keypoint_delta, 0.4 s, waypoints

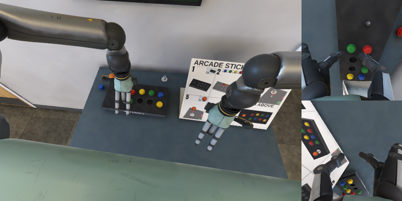R 240 551 204, -1 100 0, -48 0 -88, 37, tips 0 -28 145, 23 98 133, 0 26 146, -23 98 133. L -109 578 361, 0 100 -1, 15 1 99, 36, tips 0 28 145, 23 -102 130, 0 -26 146, -23 -97 134. Base. Head 8 60. Camera 1476, 0 87 50, 100 0 0

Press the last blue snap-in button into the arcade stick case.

R500500500501500504497500496t500500500i500503497m500500500r500504496 L362495581500500505499500496t500500500i500500500m500500500r500494495 B500500500 E500499
